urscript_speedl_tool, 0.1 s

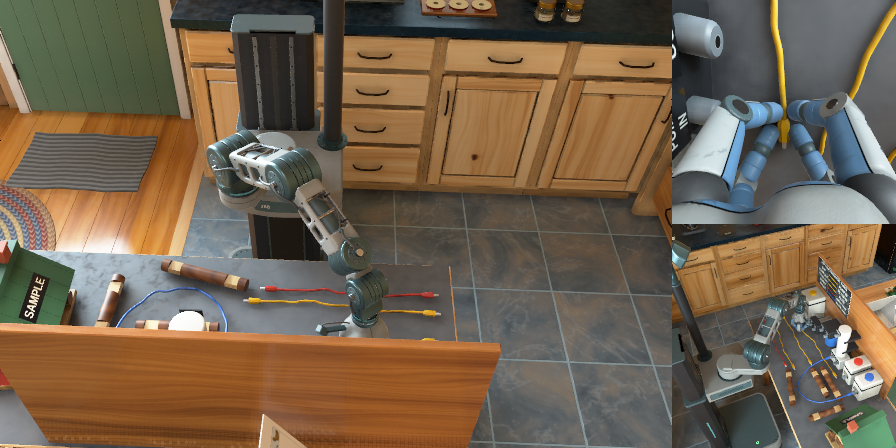R 80 1382 859, 0 100 -4, 58 3 82, 17, tips 0 -15 158, 18 0 157, 0 21 158, -22 0 158. Base. Camera 1401, 1 73 68, 100 -1 0

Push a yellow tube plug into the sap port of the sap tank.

speedl(in_tool([0.000, 0.000, 0.000, 0.00, 0.00, 0.00]), a=5)
rq_move(235)
set_thumb([0.000, 0.022, 0.002])
set_index([-0.011, 0.000, 0.010])
set_middle([0.000, 0.000, 0.000])
set_ring([0.000, 0.000, 0.000])
set_base([0.000, 0.000, 0.00])
